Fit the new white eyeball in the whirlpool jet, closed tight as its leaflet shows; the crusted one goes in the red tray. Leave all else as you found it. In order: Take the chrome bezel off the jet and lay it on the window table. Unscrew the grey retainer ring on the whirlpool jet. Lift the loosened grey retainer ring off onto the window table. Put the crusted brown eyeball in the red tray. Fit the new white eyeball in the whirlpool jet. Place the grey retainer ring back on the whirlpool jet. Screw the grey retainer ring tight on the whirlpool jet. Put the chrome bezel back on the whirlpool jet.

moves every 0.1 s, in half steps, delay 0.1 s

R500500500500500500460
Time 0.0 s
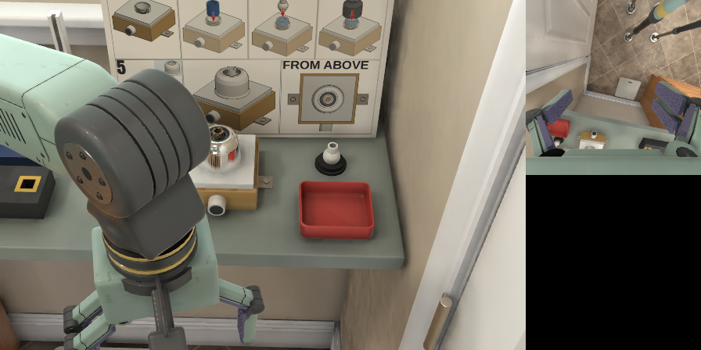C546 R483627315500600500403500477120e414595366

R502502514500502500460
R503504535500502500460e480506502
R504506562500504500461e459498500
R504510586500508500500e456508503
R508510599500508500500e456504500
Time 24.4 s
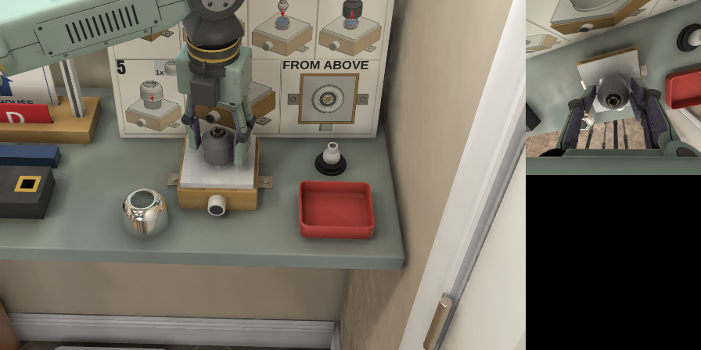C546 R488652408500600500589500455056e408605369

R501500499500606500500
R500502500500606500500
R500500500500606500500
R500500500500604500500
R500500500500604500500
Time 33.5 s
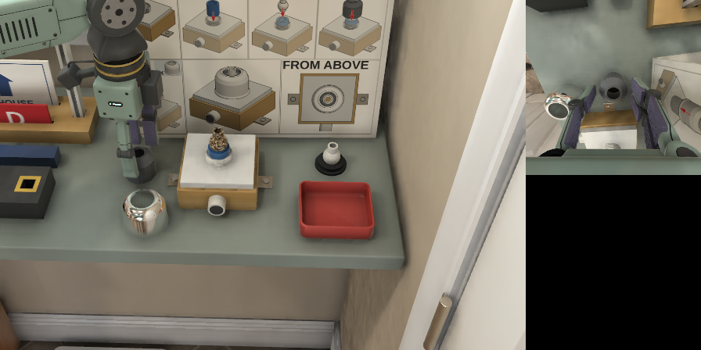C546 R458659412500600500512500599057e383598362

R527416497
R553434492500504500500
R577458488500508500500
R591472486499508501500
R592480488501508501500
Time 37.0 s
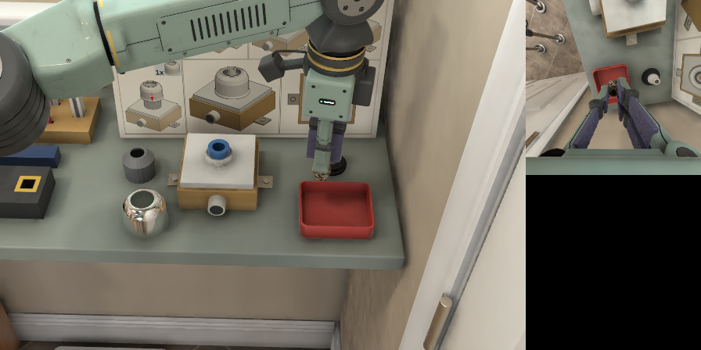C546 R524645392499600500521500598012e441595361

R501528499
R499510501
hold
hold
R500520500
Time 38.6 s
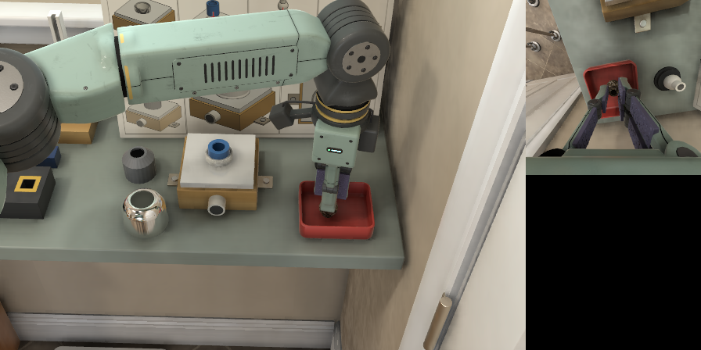C546 R526661392500600500521500598019e441602363

hold
hold
R500490500
R500472500
R501454510500498497500
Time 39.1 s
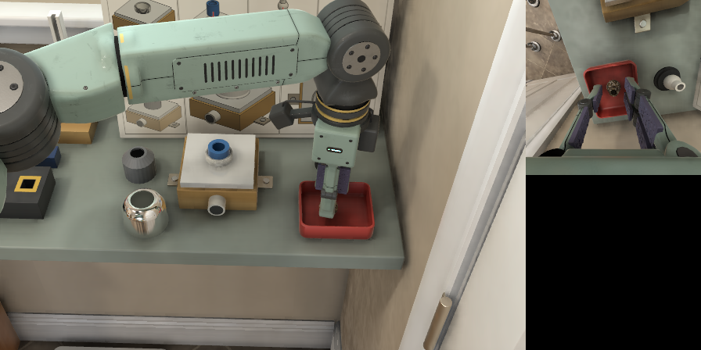C546 R526660392500600500521500598036e441601363

R499444528499496493500
R498454554498496486500
R497476579496494481500
R498496589496492479500
R500502585496492479500
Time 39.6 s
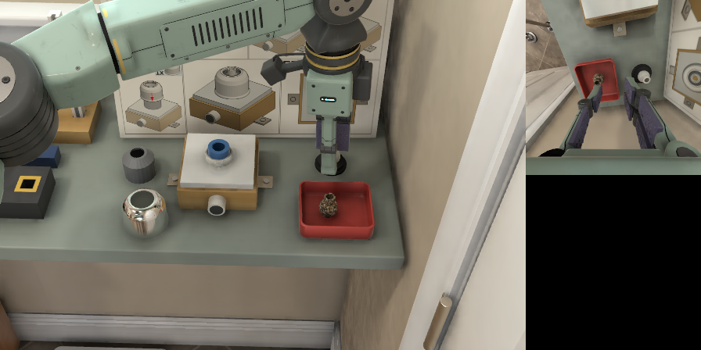C546 R526649405511599498516500599036e441601363

R502508569498492483500
R506520538499496490500
R507522513500498494500
hold
hold
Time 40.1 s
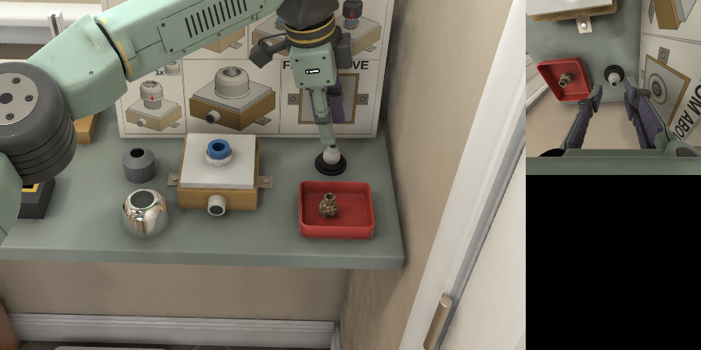C546 R527652417522597496512501599036e443606364

R500500500
hold
R503510500
R507526499
R510538499
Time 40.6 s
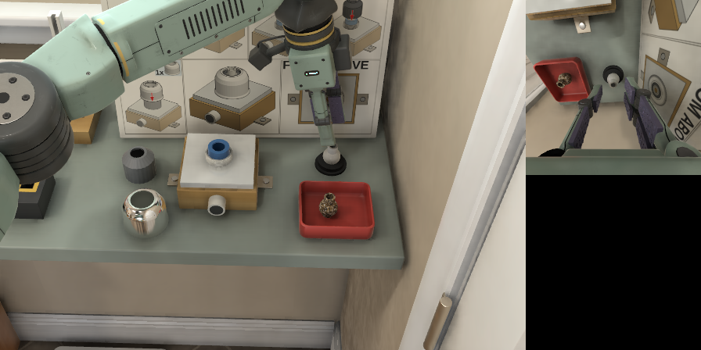C546 R527654418522597497512500599036e443607364

R510540499
R507528499
R503512500
hold
hold
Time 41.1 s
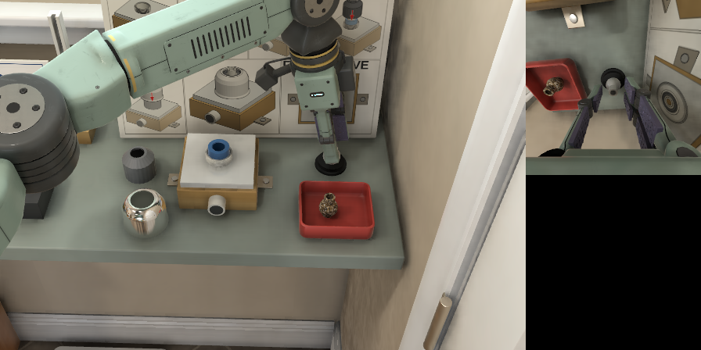C546 R529661417522597497512500599036e443610365

R500500500500500500464
hold
hold
hold
hold
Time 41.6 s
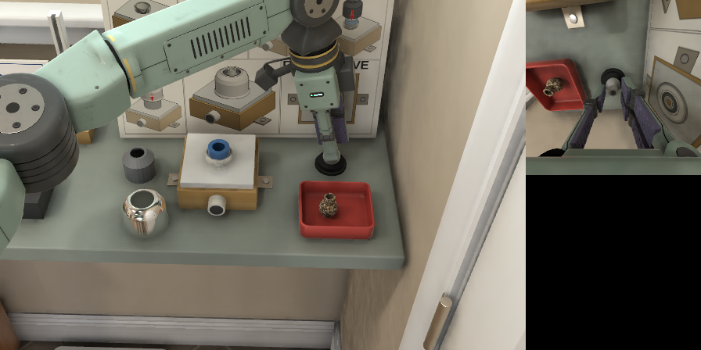C546 R529661417522597497512500599021e443610365

hold
hold
hold
hold
hold
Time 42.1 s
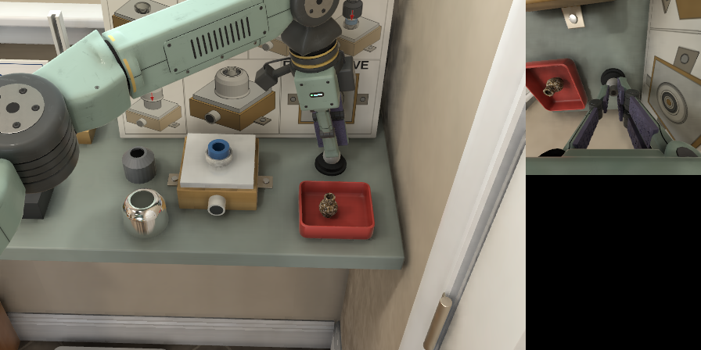C546 R529661417522597497512500599012e443610365

R500488500
R500468500
R499442499
R497418500
R477416496500502500500
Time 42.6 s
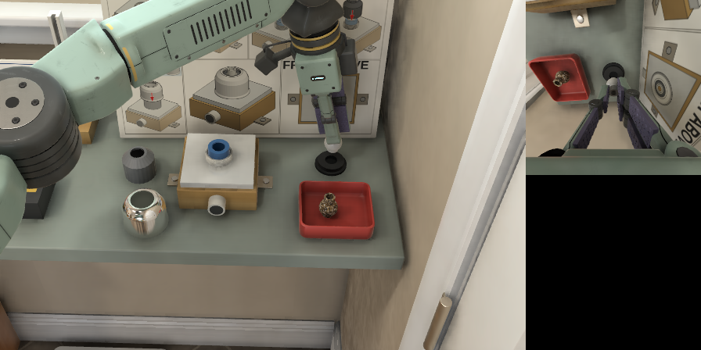C546 R528649417523597497512500599012e446605362

R447432487
R417452482500504500500
R403470478500506500500
R399480477499506501500e381482513
R399482477496506501500
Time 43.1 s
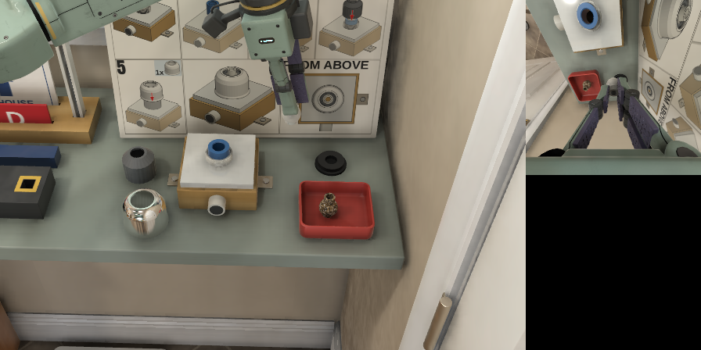C546 R510637413523597498515498599012e425597365

R402492477
R412510479497504500500
R435526486499504501500
R469536493
R492534497
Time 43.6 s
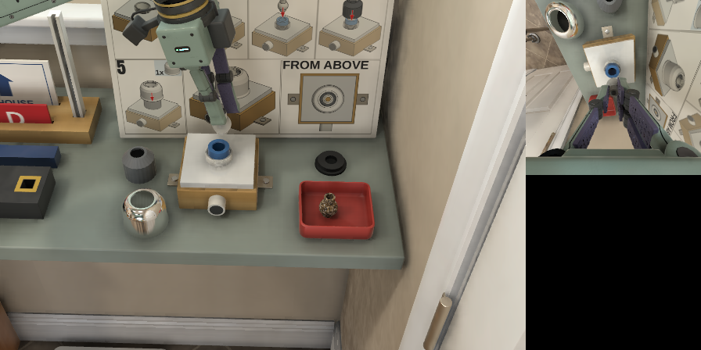C546 R488638408522597496519500598012e399595365

hold
R499504501
hold
R500500500
R500502500
R500506500
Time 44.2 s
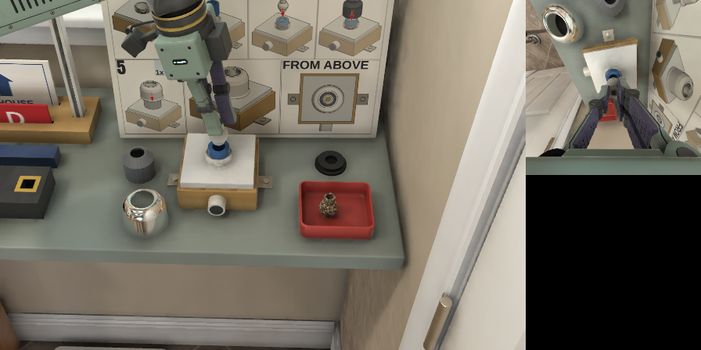C546 R487642408522597496519500598012e397597365

R500510500
R500510500
R499510499
R499510499
R500512500
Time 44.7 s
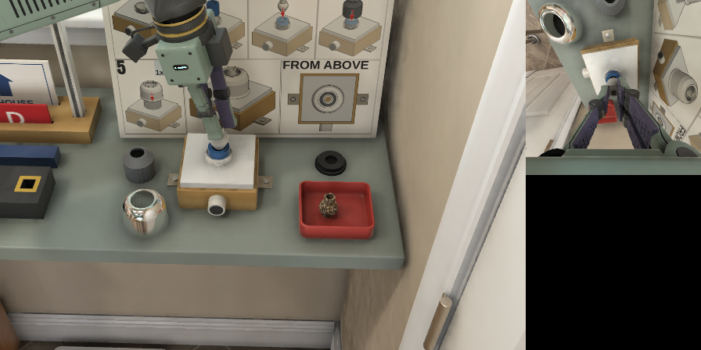C546 R487644408522597496519500598012e396598366

R500510500
R500508500
R500500500
hold
hold
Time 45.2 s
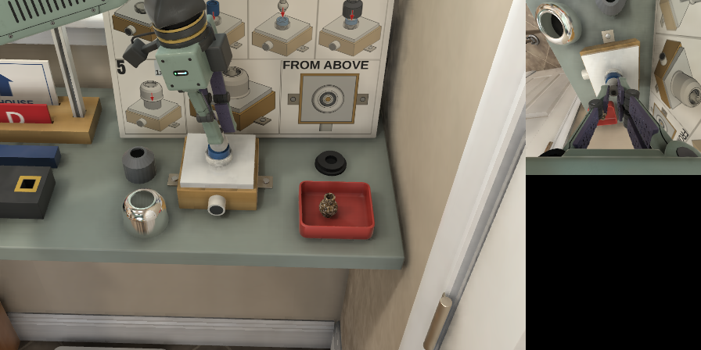C546 R487645408522597496519500598012e396598366

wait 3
R500500500500500500540
R500500500500500500540
R500500500500500500540
R500500500500500500540
R500500500500500500534
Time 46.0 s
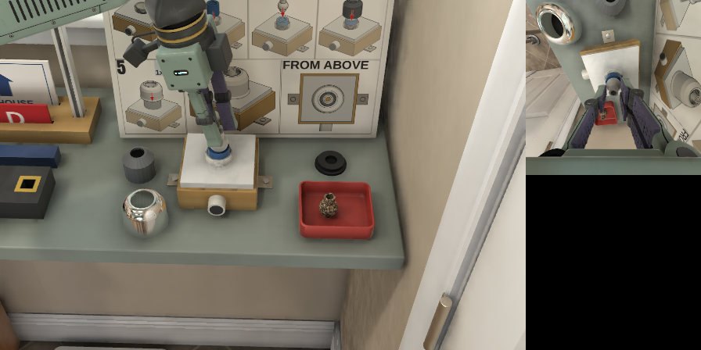C546 R487646408522597496519500598026e396598366

hold
hold
hold
R500494500
R499476501
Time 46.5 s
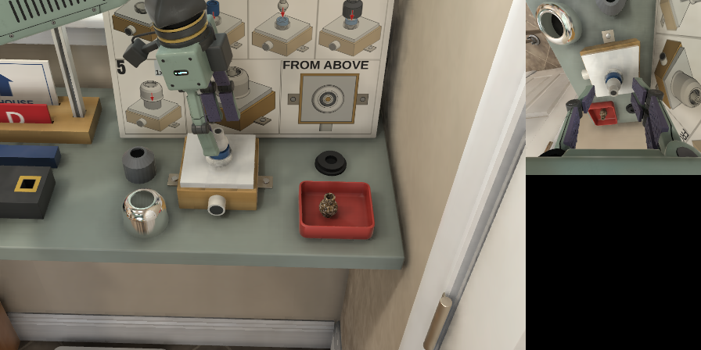C546 R487646408522597496519500598060e396598366

R489460502501500501500
R459464506503498509500
R426478512502494517500
R406502514502494520500
R402524515504494521500
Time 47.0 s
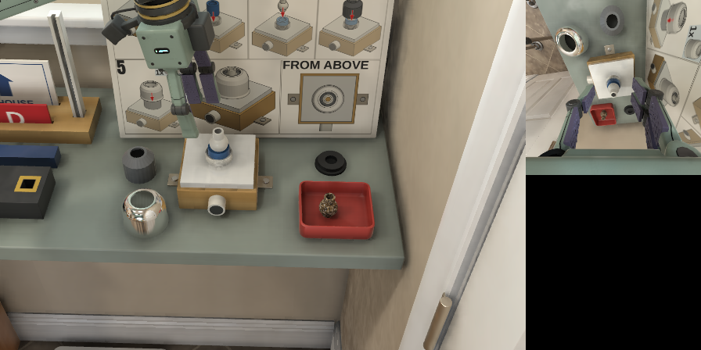C546 R478638409516599497517500599060e394593363

R412544514502494520500
R433554510501496516500
R463552507501498510500
R487540501
R497522500
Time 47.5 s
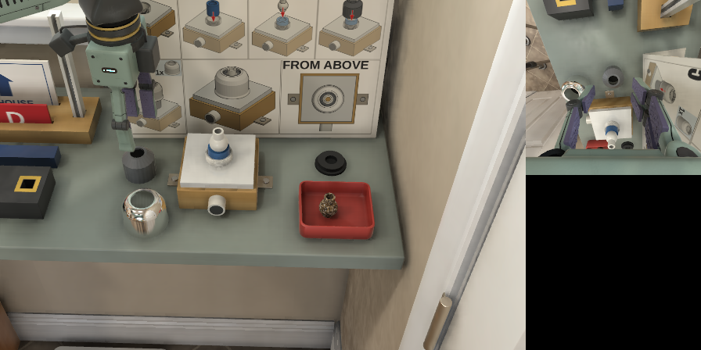C546 R458649412501600500512500599060e384593361

hold
hold
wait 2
R501518499
R501536499
R500548500
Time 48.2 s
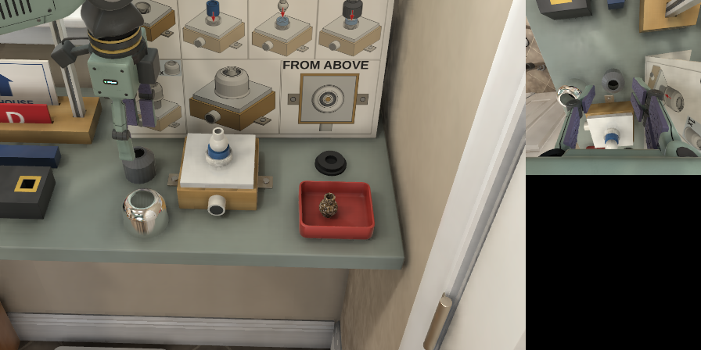C546 R458653412500600500512500599060e383595361

R500552503
R500546500
R501534499
R500518500
hold
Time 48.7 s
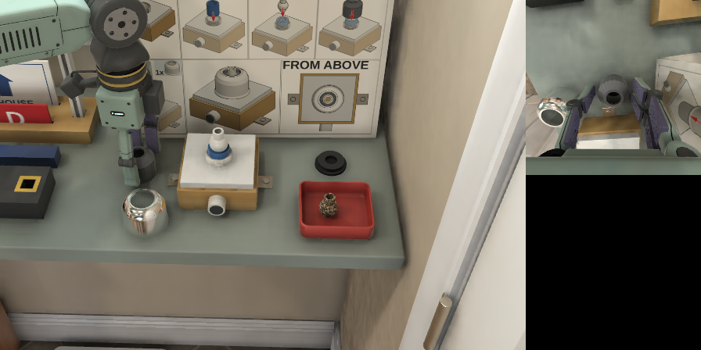C546 R458666412500600500512500599060e383600363

hold
R500500500500500500460
R500500500500500500460
R500500500500500500460
R500500500500500500460
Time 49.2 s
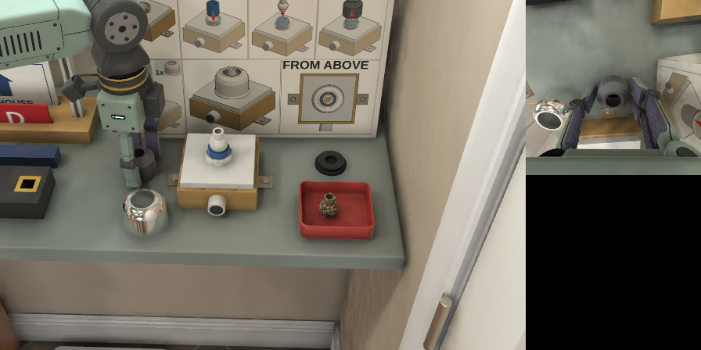C546 R458666412500600500512500599046e383600363

R500500500500500500460
R500500500500500500490
R500500500500500500490
R500500500500500500490
R500496500
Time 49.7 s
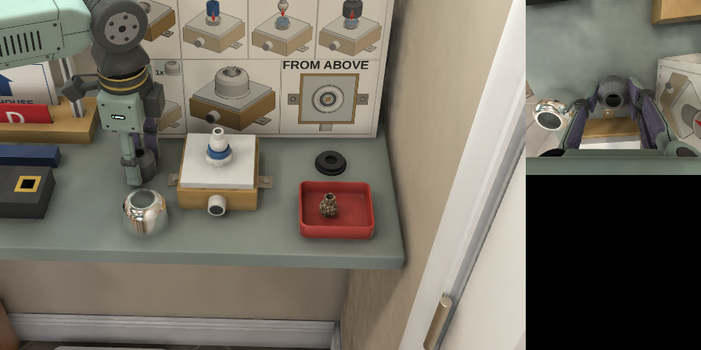C546 R458666412500600500512500599045e383600363

R500480500
R500460500
R500438500e503482494
R500422500e506474492
R504412499
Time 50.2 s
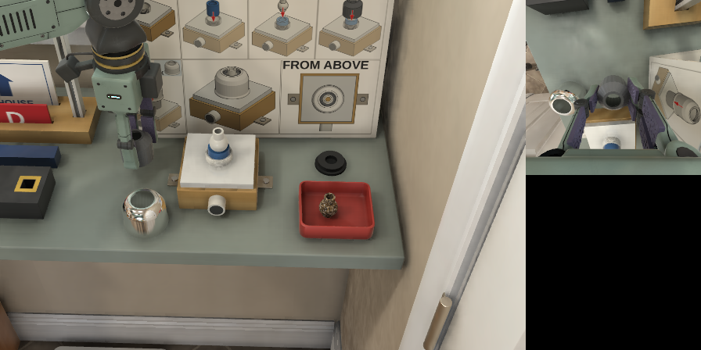C546 R458653412500600500512500599044e383595361

R516412496500498500500
R544430494500496500500
R573454490499494501500
R590470488500494503500
R593478485501492501500
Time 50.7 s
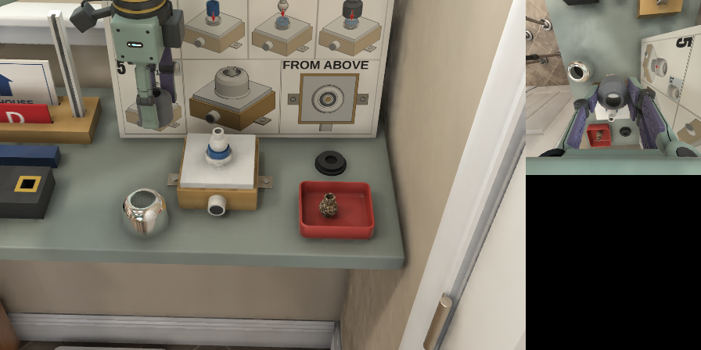C546 R470637410500600499509501600044e393589361

R584490487501492499500
R570506490
R544522494501498499500
R519528496501498499500
R503518500
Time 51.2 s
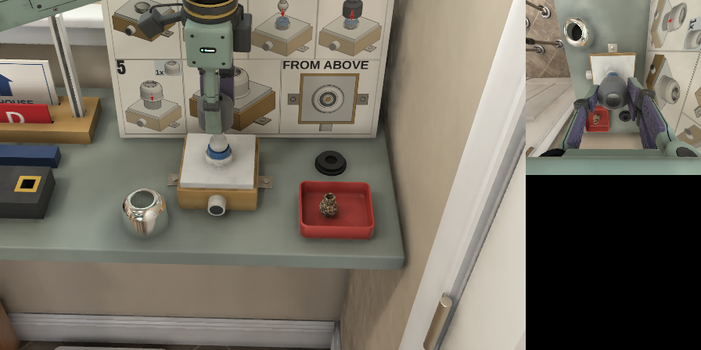C546 R488639408500600500504500600044e410589364

hold
R500500500
hold
R500502500
R500516500
R500530500
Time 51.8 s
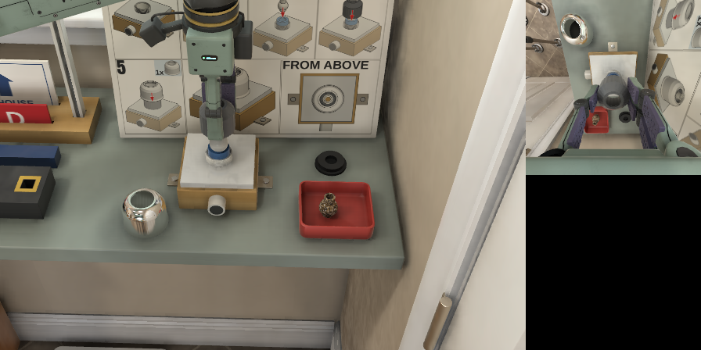C546 R488640408500600500504500600044e410590364

R500534500
R499536499
R500532500
R500528500
R500522500
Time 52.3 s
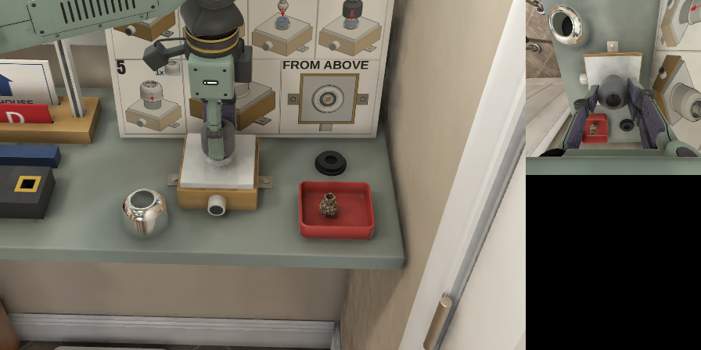C546 R488649408500600500504500600044e408593365

R500516500
hold
hold
R500502500500528500500
R500502500500558500500
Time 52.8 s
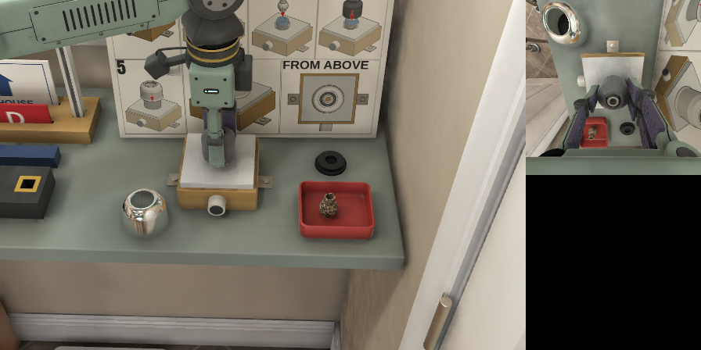C546 R488652408500600500512500599044e408595366

R500502500500582500500
R500502500500596500500
R500502500500602500500
R500502500500604500500
R500502500500606500500
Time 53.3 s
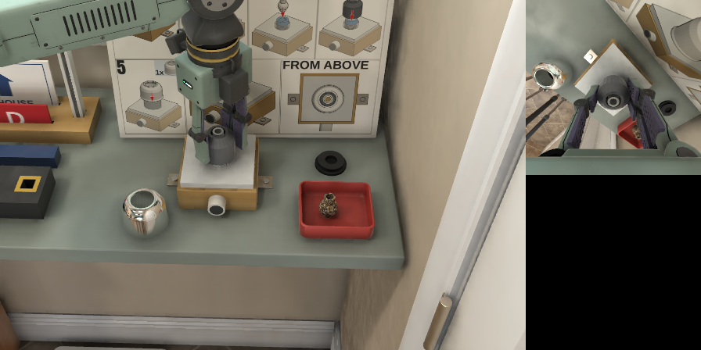C546 R488652408500600500585500553044e407599367

R500502500500606500500
R500502500500606500500
R500502500500604500500
R500502500500608500500
R500502500500606500500
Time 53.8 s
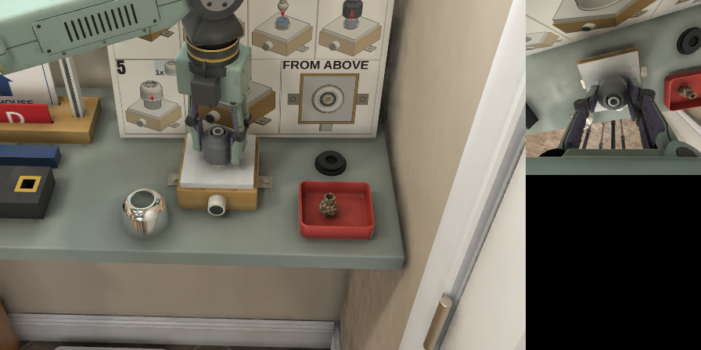C546 R488652408500600500594500467044e407603369

R500502500500606500500
R500502500500604500500
R500502500500606500500
R500502500501604499500
R500502500501604499500
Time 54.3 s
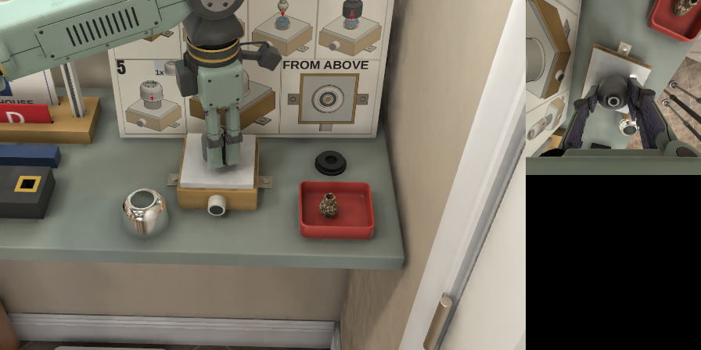C546 R488652408500600500512500401044e407607370

R501502499500602500500
R501502499500606500500
R501502499501608499500
R500502500501606499500e498520504
R500502500501604499500
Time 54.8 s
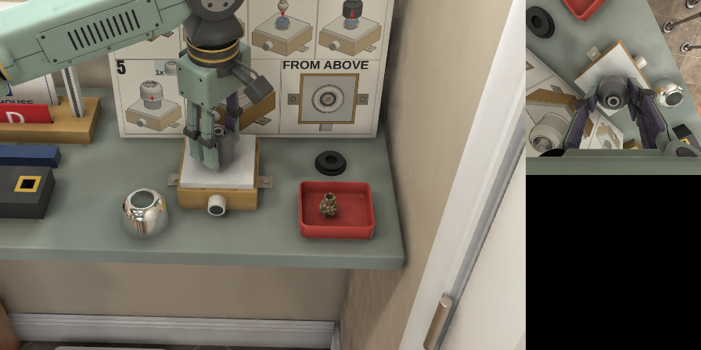C546 R488652408500600500423500436044e408610370

R501502499501604499500
R501502499501604499500e497482497
R501502499500602500500
R500502500500604500500
R500502500500588500500
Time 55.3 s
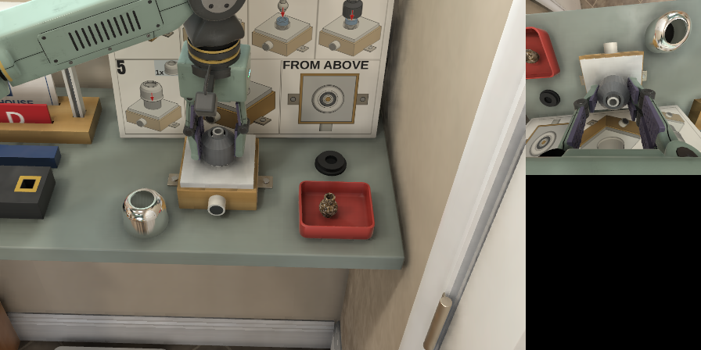C546 R488652408500600500402500519044e408609370

R500502500500570500500
R500502500500538500500
hold
hold
R500502500500500500515
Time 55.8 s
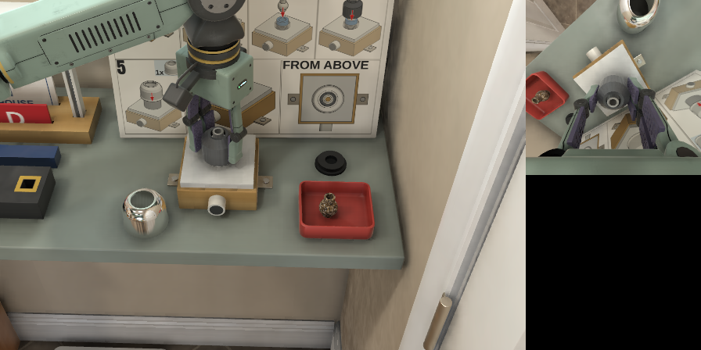C546 R488652408500600500419500558044e408610370

R500502500500500500511
hold
hold
R500500500500496500500
R500500500500472500500
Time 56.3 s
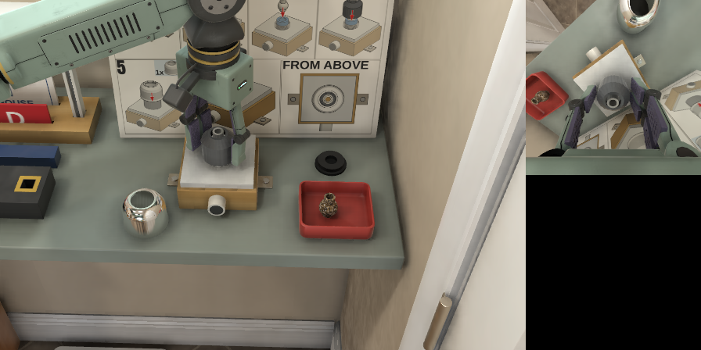C546 R488653408500600500418500557056e408610370

R500500500500444500500
R500498500500420500500
R500500500500404500500
R500500500500396500500
R500500500500394500500
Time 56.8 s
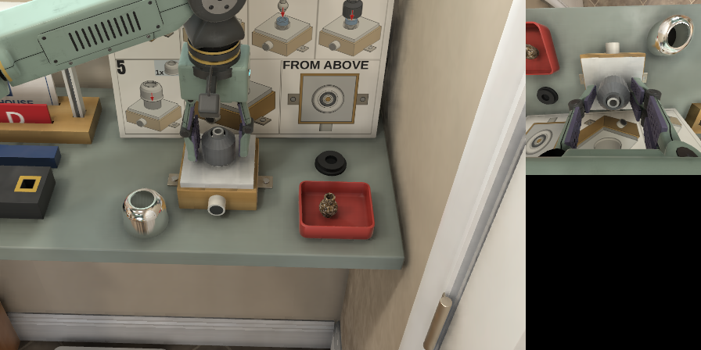C546 R488653408500600500400500495056e408609370

R500498500501394499500
R500500500501396499500
R500500500500396500500
R500500500499394499500
R500500500500396500500
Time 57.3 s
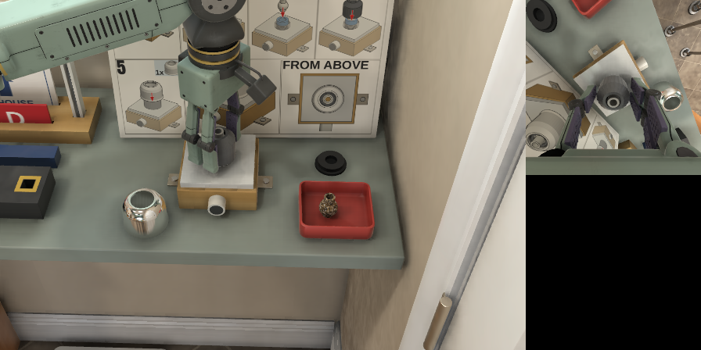C546 R488653408500600500451500413056e408605369

R499500499500394500500
R500498500500398500500
R500500500500396500500
R500500500500394500500
R500500500500398500500
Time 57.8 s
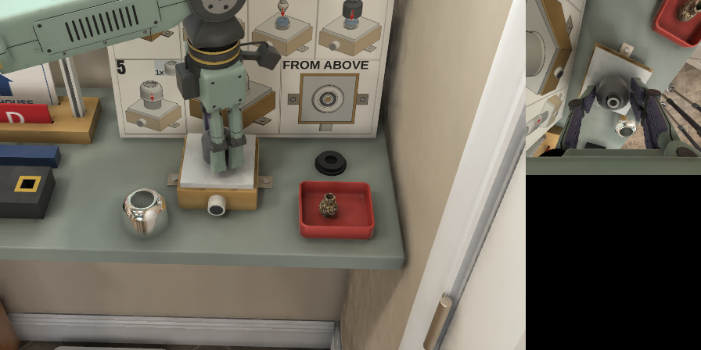C546 R488653408500600500555500417056e408601368

R500498500500396500500
R500500500500396500500
R500500500501396499500
R500500500500394500500
R500498500500394500500e501496499
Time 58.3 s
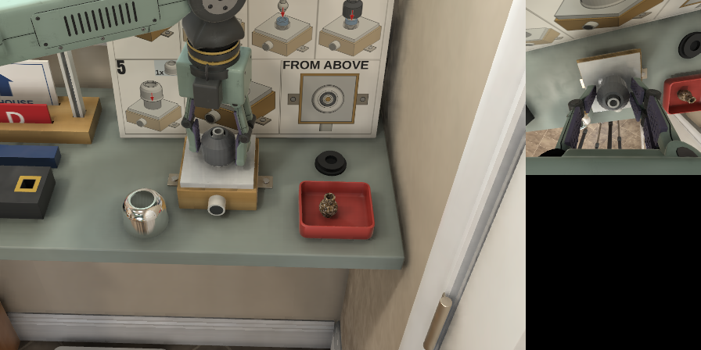C546 R488653408500600500600500502056e408596366

R500500500500396500500e497508503
R499502501500396500500
R500500500500394500500e500494497
R501498499500396500500e499506501
R500500500500398500500
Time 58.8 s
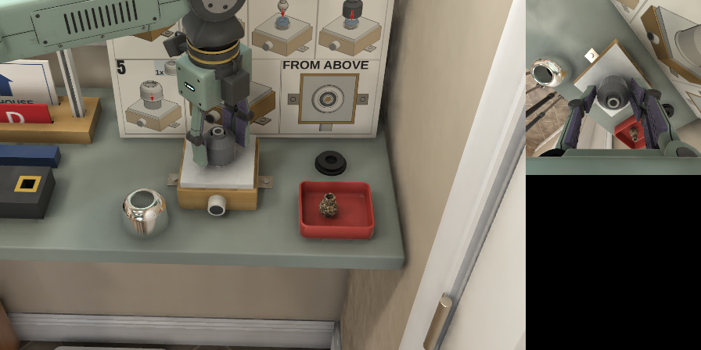C546 R488652408500600500561500579056e408596366

R499500501500412500500
R500498500500432500500
R500500500500460500500
R500500500
hold
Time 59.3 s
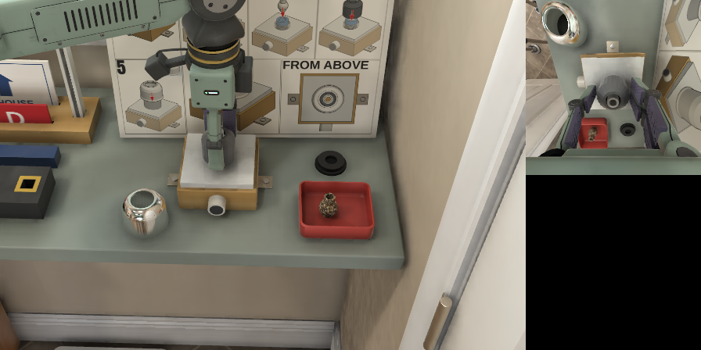C546 R488652408500600500503500600056e408594366

hold
R500500500500500500460
R500500500500500500460
R500500500500502500460
R500500500500502500460
R500500500500500500490
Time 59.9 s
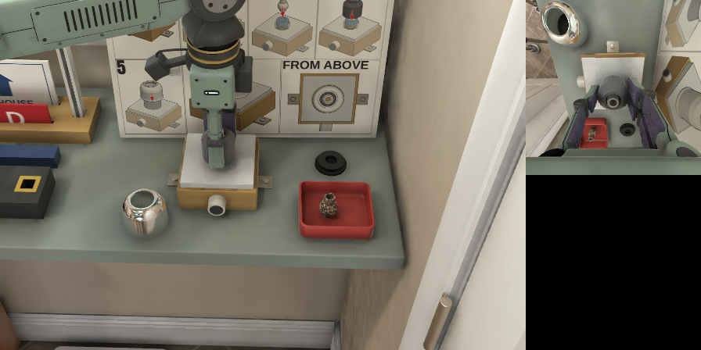C546 R488652408500600500504500600045e408594366

R500500500500500500490
R500500500500500500490
hold
R500500500500514500500
R500500500500540500500
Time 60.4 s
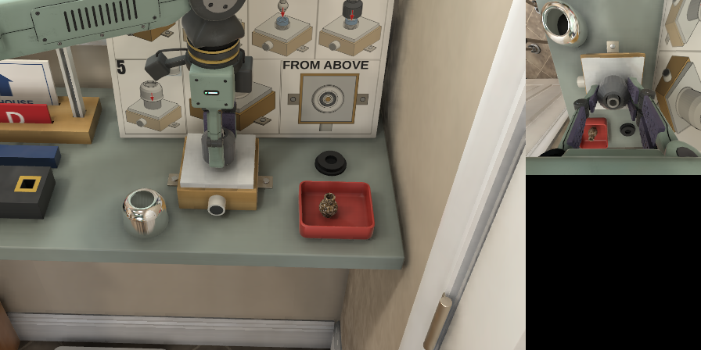C546 R488652408500600500504500600044e408594366

R500500500500568500500
R500500500500590500500
R500500500500602500500
R500500500500606500500
R500500500500606500500
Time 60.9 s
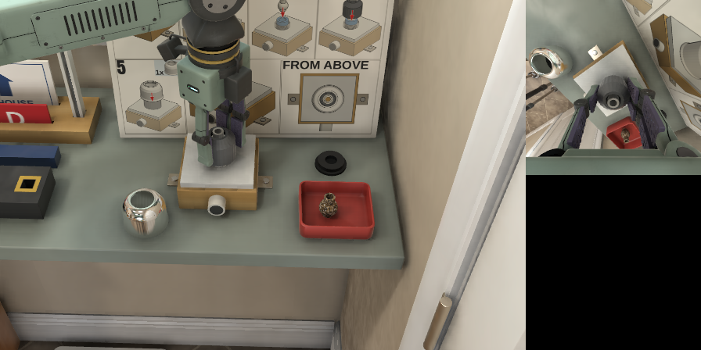C546 R488653408500600500565500576044e408598367

R500500500500604500500
R500500500500604500500
R500500500500606500500
R500500500500604500500
R500500500500604500500
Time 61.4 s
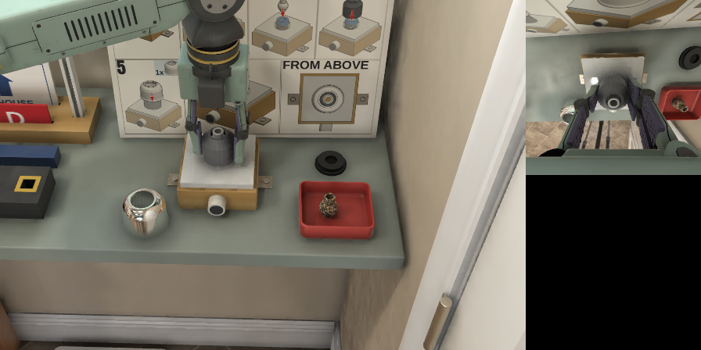C546 R488653408500600500597500476044e407603369

R500500500500606500500
R500500500500604500500
R500500500500604500500e503520506
R500500500500606500500
R500500500500606500500
